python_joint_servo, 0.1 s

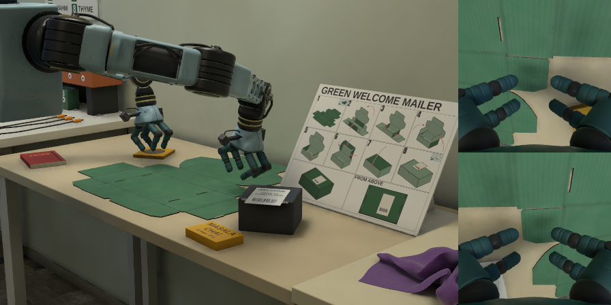R joints 76 36 -94 68 94 -68 -59, 562 -187 45, -1 21 -98, 1 98 21, 36, tips 19 -25 110, 19 27 111, -19 27 111, -19 -27 111. L joints 77 35 -96 67 97 -67 -61, 564 184 45, -1 -22 -98, 1 98 -22, 36, tips 19 26 110, 19 -27 111, -19 -27 111, -19 27 111. Torso joints 720. Base. Camera -624 -1462 524, 65 72 -23, 74 -67 -1
right.servo_j([1.318, 0.623, -1.632, 1.193, 1.642, -1.191, -1.031])
right.gripper.move(0.036)
right.move_thumb(0.019, -0.025, 0.110)
right.move_index(0.019, 0.027, 0.111)
right.move_middle(-0.019, 0.027, 0.111)
right.move_ring(-0.019, -0.027, 0.111)
left.servo_j([1.343, 0.609, -1.675, 1.175, 1.686, -1.173, -1.058])
left.gripper.move(0.036)
left.move_thumb(0.019, 0.026, 0.110)
left.move_index(0.019, -0.027, 0.111)
left.move_middle(-0.019, -0.027, 0.111)
left.move_ring(-0.019, 0.027, 0.111)
torso.move(0.720)
base.move(0.000, 0.000, 0.000)

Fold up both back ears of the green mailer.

right.servo_j([1.314, 0.627, -1.636, 1.202, 1.634, -1.178, -1.024])
right.gripper.move(0.025)
right.move_thumb(0.019, -0.023, 0.108)
right.move_index(0.019, 0.021, 0.109)
right.move_middle(-0.019, 0.021, 0.109)
right.move_ring(-0.019, -0.021, 0.109)
left.servo_j([1.339, 0.611, -1.678, 1.179, 1.674, -1.160, -1.052])
left.gripper.move(0.028)
left.move_thumb(0.019, 0.023, 0.109)
left.move_index(0.019, -0.023, 0.110)
left.move_middle(-0.019, -0.023, 0.110)
left.move_ring(-0.019, 0.023, 0.110)
